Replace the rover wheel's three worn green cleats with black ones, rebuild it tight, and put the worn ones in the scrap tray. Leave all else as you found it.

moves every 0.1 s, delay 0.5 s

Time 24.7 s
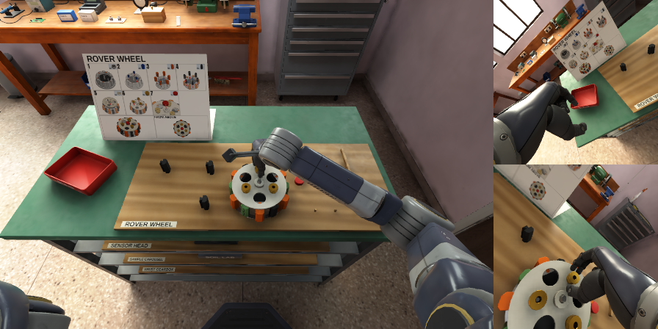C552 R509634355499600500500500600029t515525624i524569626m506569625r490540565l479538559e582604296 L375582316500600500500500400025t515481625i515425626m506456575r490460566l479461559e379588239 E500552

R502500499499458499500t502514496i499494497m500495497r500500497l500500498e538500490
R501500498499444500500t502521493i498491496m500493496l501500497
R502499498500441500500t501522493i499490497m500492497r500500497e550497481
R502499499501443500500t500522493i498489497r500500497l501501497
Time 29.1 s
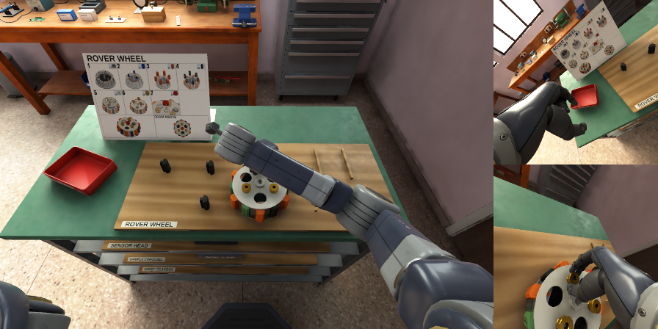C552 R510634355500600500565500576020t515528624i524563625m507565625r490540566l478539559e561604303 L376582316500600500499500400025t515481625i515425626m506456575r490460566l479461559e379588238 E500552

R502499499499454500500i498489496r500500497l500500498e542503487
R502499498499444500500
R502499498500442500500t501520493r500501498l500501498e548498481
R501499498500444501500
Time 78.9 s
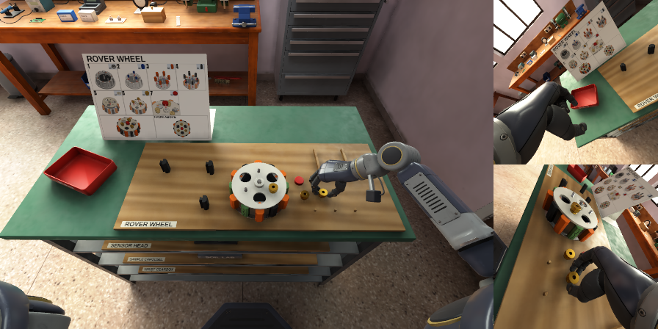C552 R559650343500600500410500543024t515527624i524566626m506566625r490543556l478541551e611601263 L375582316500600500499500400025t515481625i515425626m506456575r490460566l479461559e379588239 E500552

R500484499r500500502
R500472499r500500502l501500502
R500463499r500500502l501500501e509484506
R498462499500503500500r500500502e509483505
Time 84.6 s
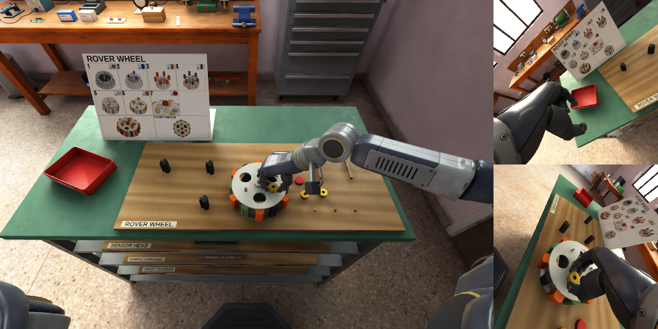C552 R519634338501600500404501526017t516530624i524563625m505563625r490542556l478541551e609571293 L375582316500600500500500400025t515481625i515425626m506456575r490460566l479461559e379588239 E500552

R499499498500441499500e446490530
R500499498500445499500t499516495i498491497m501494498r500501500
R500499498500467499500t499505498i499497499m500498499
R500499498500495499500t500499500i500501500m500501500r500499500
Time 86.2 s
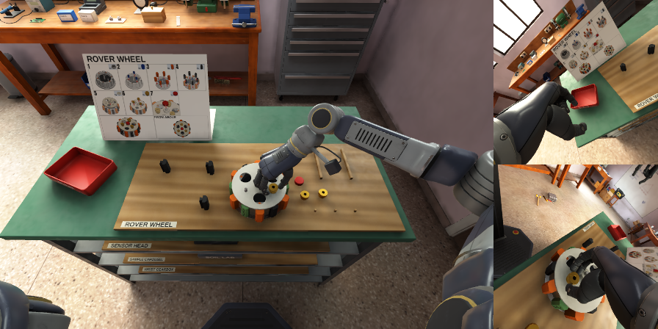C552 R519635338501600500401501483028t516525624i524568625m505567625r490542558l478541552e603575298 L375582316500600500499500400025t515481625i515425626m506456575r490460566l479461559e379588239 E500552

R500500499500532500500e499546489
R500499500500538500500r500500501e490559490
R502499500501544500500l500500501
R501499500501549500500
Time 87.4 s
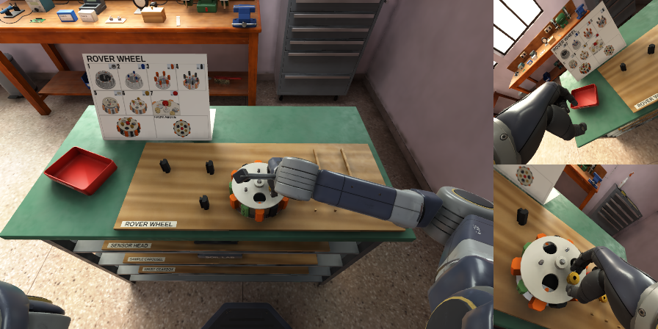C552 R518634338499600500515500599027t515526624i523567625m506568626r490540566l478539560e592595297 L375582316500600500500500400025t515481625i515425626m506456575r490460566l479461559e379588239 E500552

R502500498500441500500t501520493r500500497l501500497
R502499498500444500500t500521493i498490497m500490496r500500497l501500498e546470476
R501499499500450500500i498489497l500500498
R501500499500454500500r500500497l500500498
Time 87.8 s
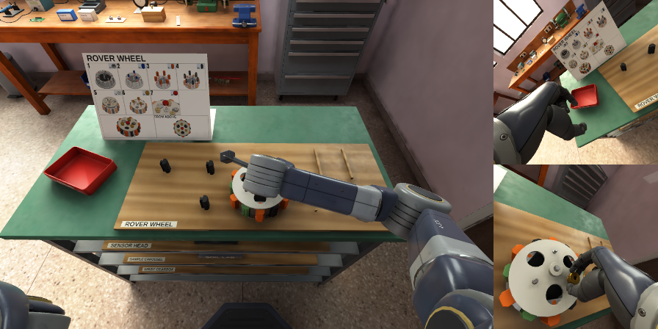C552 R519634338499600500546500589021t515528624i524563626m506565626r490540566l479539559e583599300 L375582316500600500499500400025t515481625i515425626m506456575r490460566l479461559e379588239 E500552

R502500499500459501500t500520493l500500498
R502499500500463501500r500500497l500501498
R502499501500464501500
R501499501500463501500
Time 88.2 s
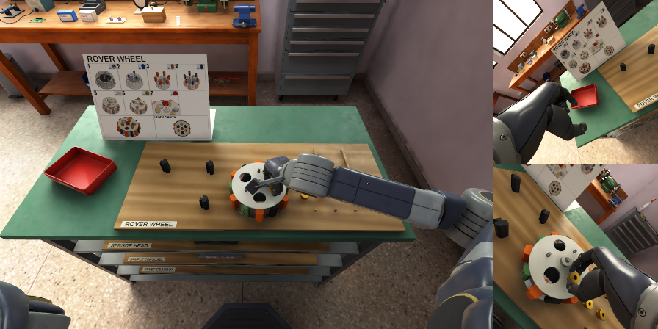C552 R518634338500600500466500594018t517530623i524563625m506564625r490540562l479539556e604588291 L375582316500600500500500400025t515481625i515425626m506456575r490460566l479461559e379588239 E500552

R501499501500461501500r499501498l500501499
R500499501500459501500e480521514
R500500501500452500500
R500500500500445500500t500520493r500502499l500501499
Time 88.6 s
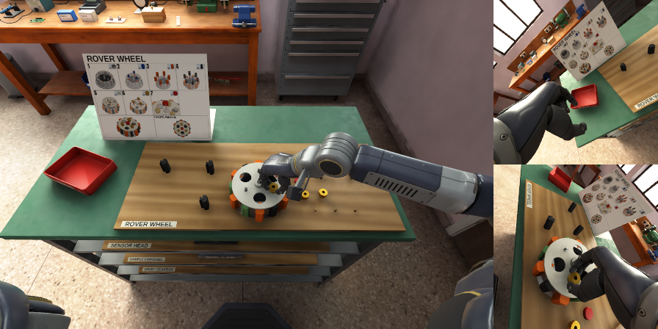C552 R519634338501600500417501555018t516530624i524562625m506564625r491540559l479540553e610575290 L375582316500600500499500400025t515481625i515425626m506456575r490460566l479461559e379588239 E500552

R500499500500442500500e457492537
R499499500499441500500e451483538
R499499500499440500500e447480535
R498499499500442501500t499517494i498491497m500492497
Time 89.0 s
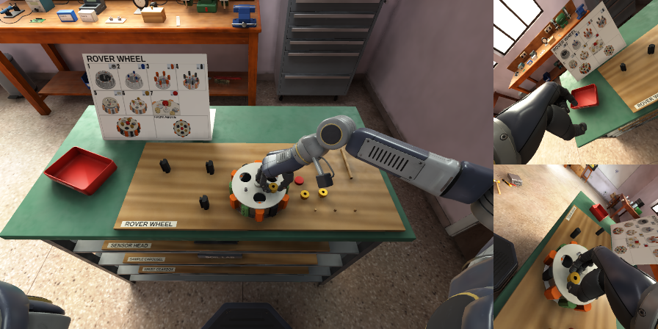C552 R519634338500600500400500500018t516530624i524562625m506564625r490541557l478541552e605579294 L375582316500600500500500400025t515481625i515425626m506456575r490460566l479461559e379588239 E500552

R498499499500462501500t500507498i499496499m500496499e466491515
R498499499499489500500t500499500i500501500m500501500
R499499499500519500500t500499500i500502500m500502500
R499500498500544500500t499498500i500503500m500503500e535509484
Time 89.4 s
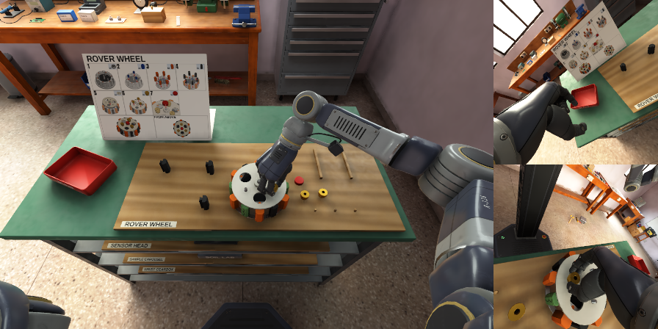C552 R519634338501600500434501425018t516530624i524562625m506564625r490543556l478542551e588577308 L375582316500600500500500400025t515481625i515425626m506456575r490460566l479461559e379588239 E500552

R500500498500555500500t499497500i500503500m500504500
R501499499500557500500m500502500e548512469
R501498499500558501500e546509465
R501499499500558501500i500502500r500499502l500499501
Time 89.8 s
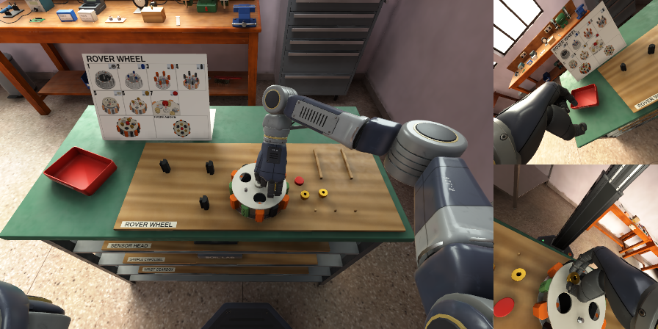C552 R519634338500600500482500402020t517529624i524563625m506564625r490543556l478542551e575572315 L375582315500600500500500400025t515481625i515425626m506456575r490460566l479461559e379588239 E500552

R500499499501552501500i500502500m500501500r500498506l501498505e533497470
R500499498501544501500r500500505l500499503
R500499498500539501500i500501500r500499503l501499506
R500500498500538501500r500500502e509504487
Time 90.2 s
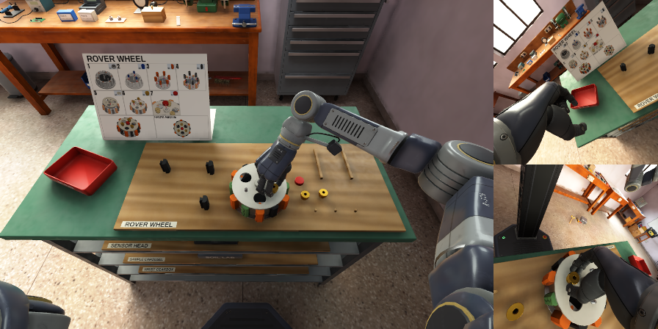C552 R519634338501600500420501441027t516525624i524566625m506568625r490543556l478542551e593577305 L375582315500600500499500400025t515481625i515425626m506456575r490460566l479461559e379588238 E500552

R500500498500537500500r500500502l501499504e501528485
R500500499500537500500r500500502e492545484
R501499500500541500500r500500502
R501499500500545500500r500500502
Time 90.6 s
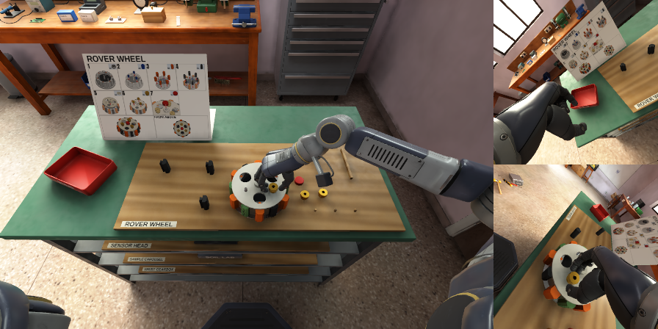C552 R519634338501600500401501515028t516525624i524568625m506569625r490541561l478540555e607576293 L375582316500600500500500400025t515481625i515425626m506456575r490460566l479461559e379588239 E500552

R501500500500548499500r500500502
R501500500500552499500
R501500500500557499500t500503500i500495500m500496500r500499501
R501500499500559499500e442519528
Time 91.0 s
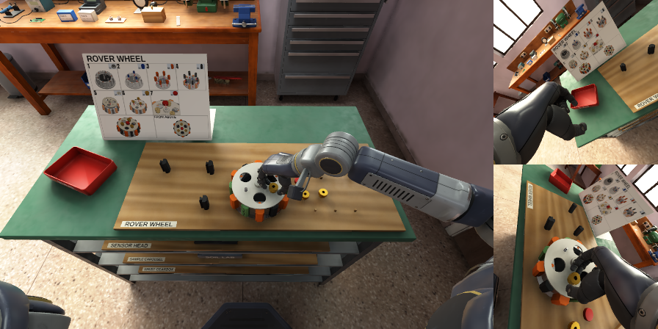C552 R518634338500600499424500566029t515525624i524569625m506569625r490541563l479539559e609586286 L375582316500600500499500400025t515481625i515425626m506456575r490460566l479461559e379588239 E500552

R500501498500551498500t499503500i500495500m500496500
R500501498500529498500t499503500i500496500m500496500
Rt500503500m500500501
R502500497499501499500t500500501
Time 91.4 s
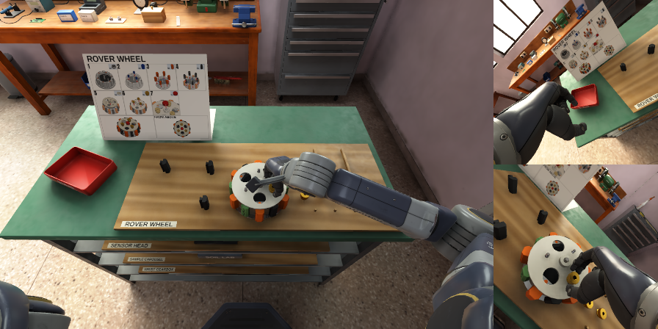C552 R519634338499600500487500599029t515525624i524569625m506569625r490541565l479539559e597600289 L375582316500600500500500400025t515481625i515425626m506456575r490460566l479461559e379588239 E500552

R502500497t501505499i499497499m500496498
Rt501513496i498493497m499491496r500500497l500500498
Rt502522492i498489496m499488495
R501500498500493500500t502520493r500500497l501500497
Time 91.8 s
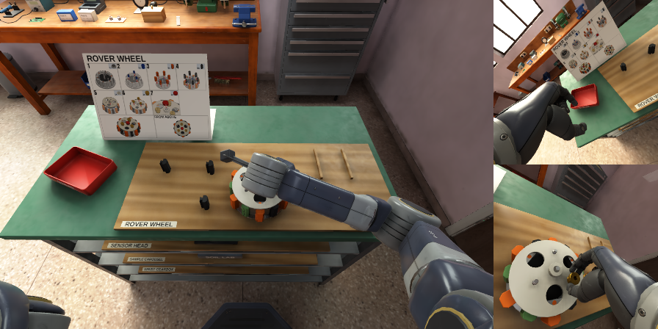C552 R519634338499600501554499584021t515528624i524563625m507566625r490540566l479539559e578606297 L375582316500600500500500400025t515481625i515425626m506456575r490460566l479461559e379588239 E500552

R502500498500470500500i498489497r500500497e531492490
R502499499499450500500t500513496i498491497m500492497r500500497l501501498
R502499498499443500500t499515495m500491497r500500497l500500498e555480476
R502500498500443500500t499517495i498489497r500500497l500500498
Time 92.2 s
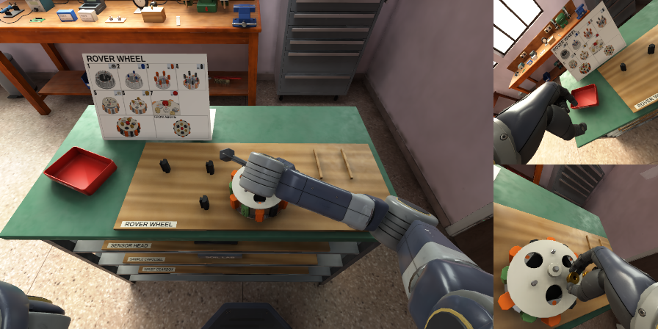C552 R519634338500600501554500584019t515529624i524562625m507565625r490540565l479539559e577606297 L375582316500600500499500400025t515481625i515425626m506456575r490460566l479461559e379588239 E500552

R502500498500447501500t499520493i498488496m500490496l500500498e541471481
R502500498500451501500r500501497l500501498
R502500499500454501500m500489496l500501498
R502500499500458501500
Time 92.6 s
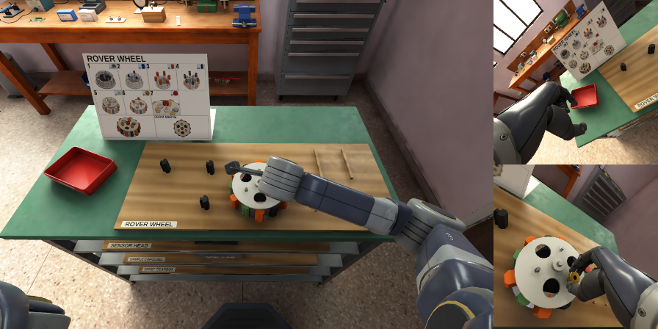C552 R519634338500600500516500599017t517531624i524562625m506564625r490540561l479539556e589603293 L375582316500600500499500400025t515481625i515425626m506456575r490460566l479461559e379588239 E500552

R502500500500460501500
R501500500500458500500r499501499l500501499
R501500500500457500500
R501500500499455500500
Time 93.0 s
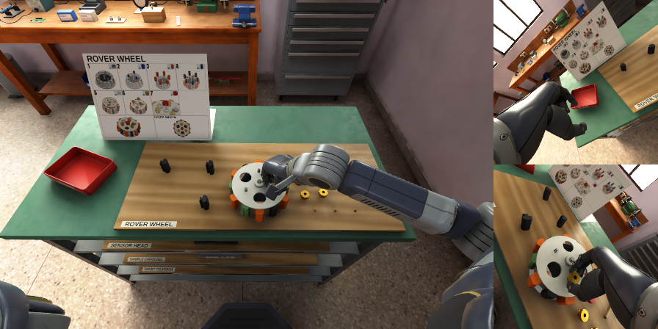C552 R519634338501600500440501580017t516531624i524561625m506564625r490540558l479540553e606591285 L375582316500600500499500400025t515481625i515425626m506456575r490460566l479461559e379588239 E500552

R501500500499449500500t499520493r500502499
R501500500499443500500e462492537
R500500500500441500500
R500500499500441500500e452484536
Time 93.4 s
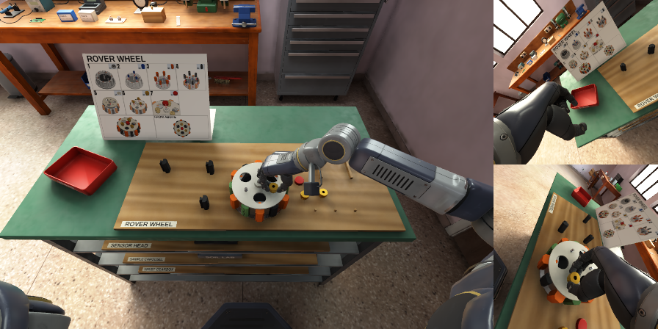C552 R519634338501600500404500528017t516531624i524561625m506564625r490541557l479541552e608583289 L375582316500600500500500400025t515481625i515425626m506456575r490460566l479461559e379588239 E500552

R500500499499441500500
R499499499499447500500t499514496i499493498m500493498e454483524
R499499499500470500500t500504499i500498499m500498499
R499499498500498499500t500499500i500501500m500501500
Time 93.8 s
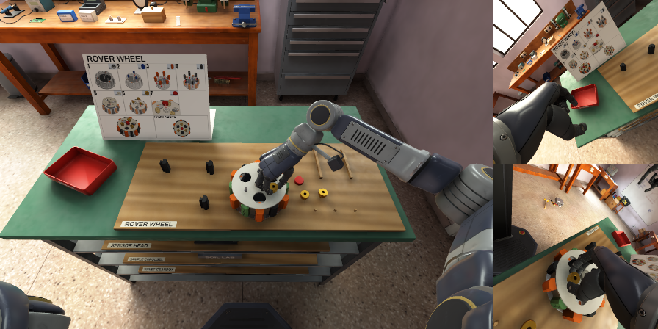C552 R519634338501600500411500454017t516531624i524561625m506564625r490543556l478542551e596582301 L375582316500600500500500400025t515481625i515425626m506456575r490460566l479461559e379588239 E500552

R500500498500527499500t499498500i500502500m500503500
R500500499500548500500t499498500i500504500m500504500e538514480
R501500499500556500500t500498500i500504500m500504500
R501499499500558500500e545515467
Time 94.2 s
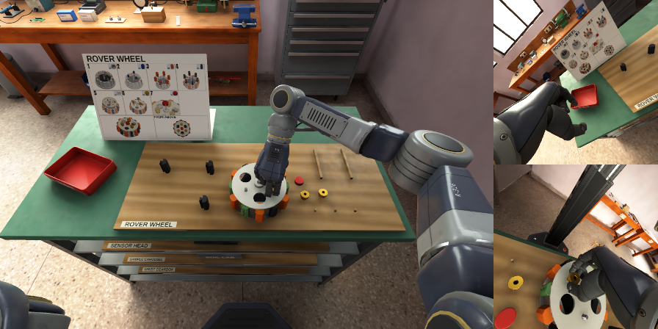C552 R519634338500600500476500403017t515530624i524561625m506564625r490543556l478542551e577575314 L375582316500600500500500400025t515481625i515425626m506456575r490460566l479461559e379588238 E500552

R501499498500558501500
R501499498501556501500i500502500r500499502l501498502e538507464
R500499499501550500500i500502500r500498506l500498505
R500499499500545500500r500498504l500499504
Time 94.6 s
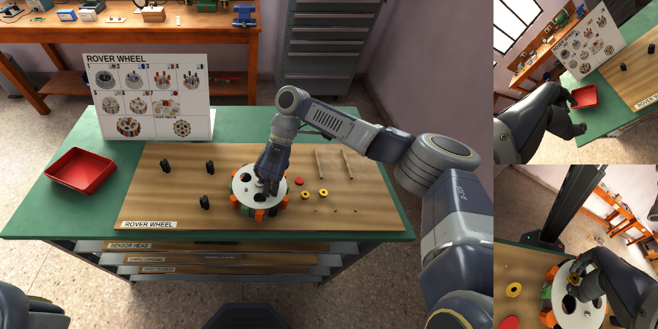C552 R519634338501600500447500415024t515527624i524564625m506566625r490543556l478542551e584577310 L375582315500600500500500400025t515481625i515425626m506456575r490460566l479461559e379588238 E500552

R500500499500543501500r500497504l500499503e514507479
R500500498500543501500i500501500r500499505e502528478
R501500498500544500500l500500502e493535483
R501499500500546500500l501500502
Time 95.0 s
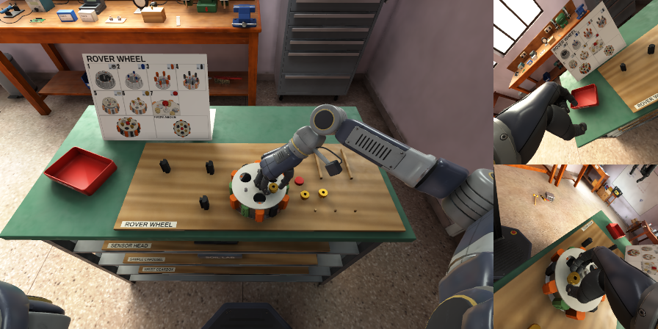C552 R519634338501600500401500486027t515525624i524567625m506569625r490543556l478541551e602583295 L375582316500600500499500400025t515481625i515425626m506456575r490460566l479461559e379588239 E500552

R501499500501547499500r500500502
R500500500500550499500r500500501l501500502
R500500500500554499500l500500502
R501500499500557499500t500504500i500496500m500495500e449521525
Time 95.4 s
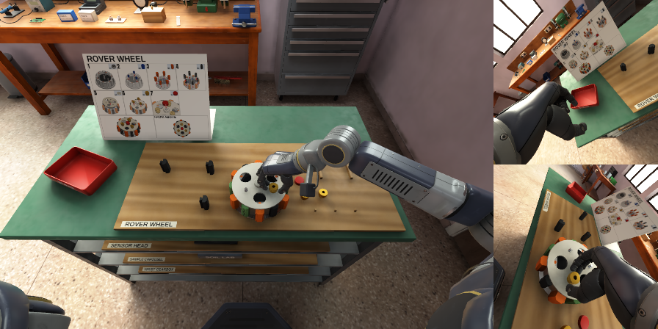C552 R519634337500600499414500550028t515525624i524568625m506569625r490539562l478539556e608588285 L375582316500600500499500400025t515481625i515425626m506456575r490460566l479461559e379588239 E500552

R501500499500558499500
R501501498500548499500t499504500i500495500m500495500
R501501497499527498500t500499500i500495500m500495500e472503513
R502501498499499498500t500502500i499499500m500498499
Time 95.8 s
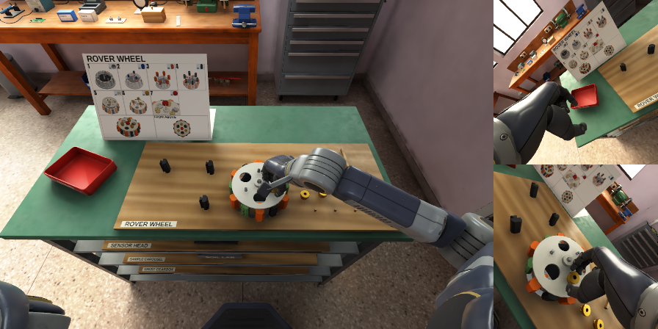C552 R519634338499600500468500595029t515525624i524569625m506569625r490540566l479539558e599601285 L375582316500600500500500400025t515481625i515425626m506456575r490460566l479461559e379588239 E500552

R502501498499468499500t502511497i499496498m499494497r500501498l500500499e531493490
R502500498499448500500t502519494i498494497m499492496r500500497l501500497
R501500498500442500500t502521493i499491497m500491496r500500497e554482475
R501499498501443500500t500521493i498490497m500491496r500500497l501501497
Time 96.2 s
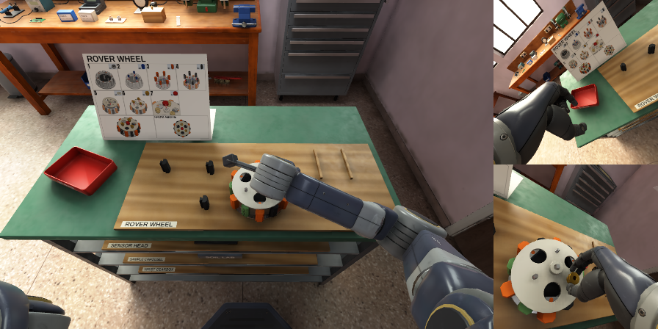C552 R519634338498600501547500588022t515528624i524565625m507565626r490540566l479539559e578609293 L375582316500600500500500400025t515481625i515425626m506456575r490460566l479461559e379588239 E500552

R501499499500446500500t500519493r500500497l501500497
R500500499499450501500m500490496r500500497l500500498
R500500499499453501500r500500497l500500498
R501499499500455501500
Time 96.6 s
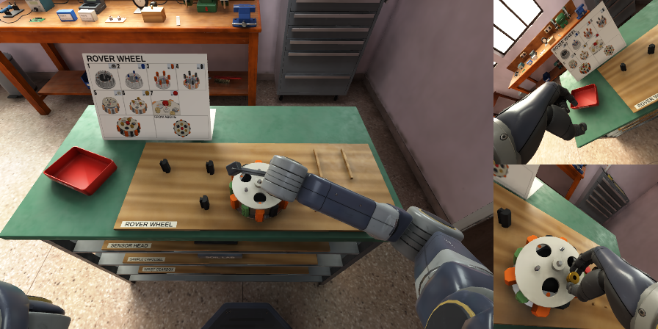C552 R519634338500600499512501599019t516530624i524564625m506563625r490540564l479539558e588606290 L375582316500600500499500400025t515481625i515425626m506456575r490460566l479461559e379588239 E500552

R501499499500456501500t500519494i499490497r500501497l500501498
R500499499500455501500
R500499498500453500500
R500499498500449500500t499519493r499501499l500501499
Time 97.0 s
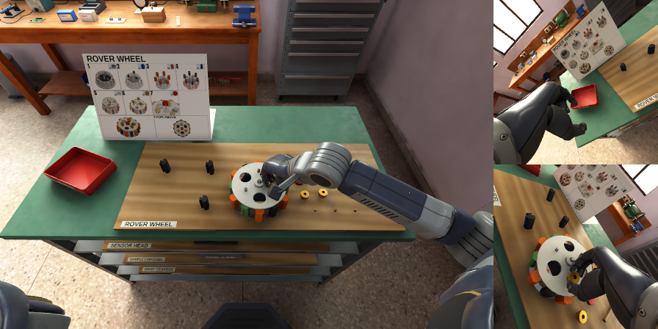C552 R519634338501600499436501577018t516531623i523564625m506563625r490540561l479539555e605595283 L375582316500600500500500400025t515481625i515425626m506456575r490460566l479461559e379588239 E500552

R500499498500444501500e467488537
R500499498500442501500
R500499498500441500500r500502499l500501499e455482537
R500499498500441500500
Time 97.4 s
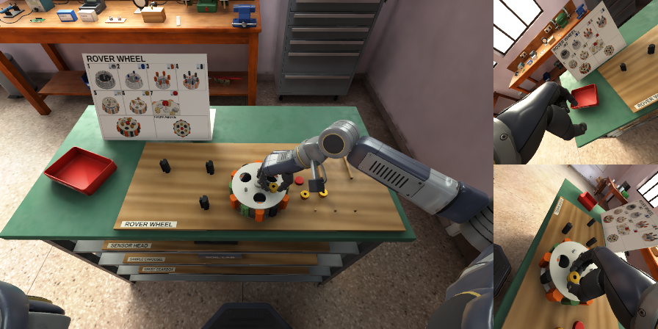C552 R519634338500600500401501510018t516531624i524564625m506563625r490541557l479540552e604587291 L375582316500600500500500400025t515481625i515425626m506456575r490460566l479461559e379588239 E500552

R500499498500443500500t501517495i499493498m500492497e452482527
R500499498500463500500t500508498i499497499m500497499r500499500
R500499498500489499500t499500500i500501500m500501500l500499501
R501499498501519499500t499499500i500502500m500503500
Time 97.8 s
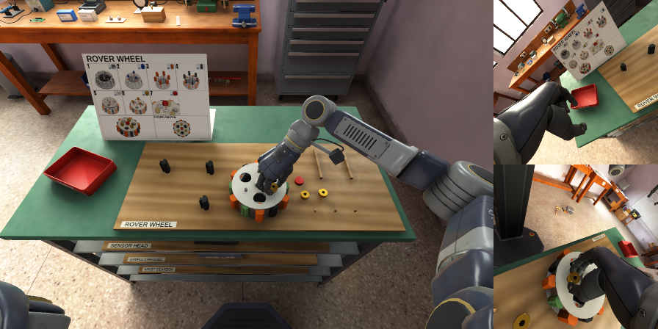C552 R519634338500600500419500441018t514530624i524563625m506563625r490542557l478541552e592583303 L375582315500600500500500400025t515481625i515425626m506456575r490460566l479461559e379588238 E500552

R501500498501545500500t499498500i500503500m500504500e536512482
R502500499501556500500t499499499i500503500
R503500499500558500500i500501500m500502500e547517467
R501500499500559500500t501500499
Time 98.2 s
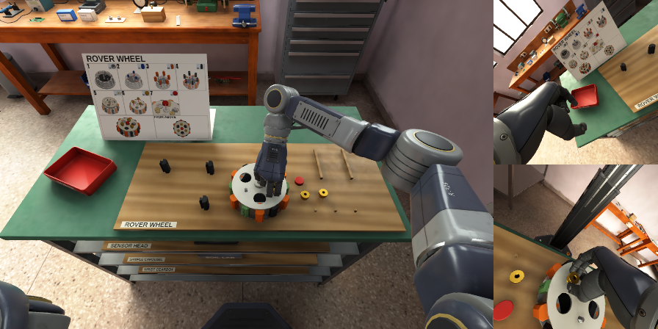C552 R519634337500600499482499402018t515529624i524563625m506563625r490543556l478542551e575576314 L375582315500600500500500400025t515481625i515425626m506456575r490460566l479461559e379588238 E500552

R501500499501559500500t501499500i500501500m500501500r500499502l501500501e539513461
R501499499501555501500t501499501r500499506l500500503
R501499499501550501500i500502501m500501501r500499506
R500500499501547500500r500499503l500499503e513516474
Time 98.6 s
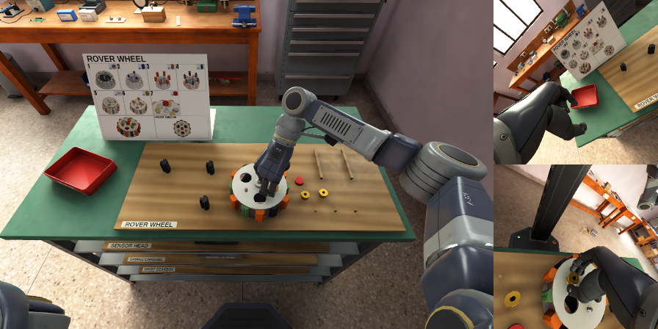C552 R519634338501600500435500424025t514526624i524566625m506566625r490542556l478541552e587581307 L375582315500600500500500400025t515481625i515425626m506456575r490460566l479461559e379588238 E500552

R499499499501546500500i500501500m500501500r500500502e498533476
R500499499501547501500r500500502l501498504
R501499499501548500500r500501503
R501499499500549500500r500500502
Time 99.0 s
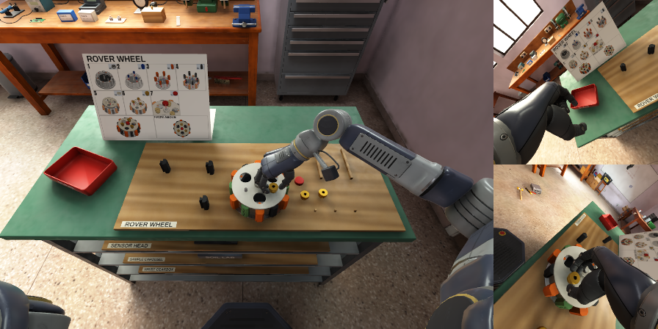C552 R519634338501600499400501500027t515525624i524567625m506568625r490541558l478541553e604586292 L375582316500600500499500400025t515481625i515425626m506456575r490460566l479461559e379588239 E500552

R500499500500552500500r500500502l501500502
R500499500501556499500
R500500500501558499500t500505500i500496500m500496500e448518526
R501500499500558499500
